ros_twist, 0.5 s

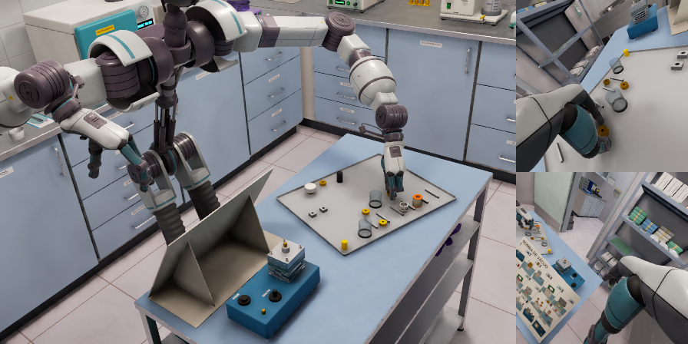R 447 -499 465, -1 1 -100, 94 35 0, 119, tips 21 -14 152, 30 130 154, 6 130 155. L 651 358 25, 0 0 -100, -71 71 0, 17, tips 21 -32 153, 23 -84 154, 9 -54 93. Base. Camera 1390 -997 1075, -60 60 -53, 74 67 -8

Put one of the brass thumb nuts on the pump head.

right_twist: {linear: {x: 0.000, y: 0.000, z: 0.000}, angular: {x: 0.00, y: 0.00, z: 0.00}}
right_gripper: {position: 0.119}
right_thumb: {thumb_x: 0.000, thumb_y: 0.000, thumb_z: 0.000}
right_index: {index_x: 0.000, index_y: 0.000, index_z: 0.000}
right_middle: {middle_x: 0.000, middle_y: 0.000, middle_z: 0.000}
left_twist: {linear: {x: 0.000, y: 0.000, z: 0.000}, angular: {x: 0.00, y: 0.00, z: 0.00}}
left_gripper: {position: 0.006}
left_thumb: {thumb_x: 0.000, thumb_y: -0.015, thumb_z: 0.000}
left_index: {index_x: 0.002, index_y: 0.012, index_z: 0.000}
left_middle: {middle_x: 0.000, middle_y: 0.000, middle_z: 0.000}
cmd_vel: {linear: {x: 0.000, y: 0.000}, angular: {z: 0.000}}
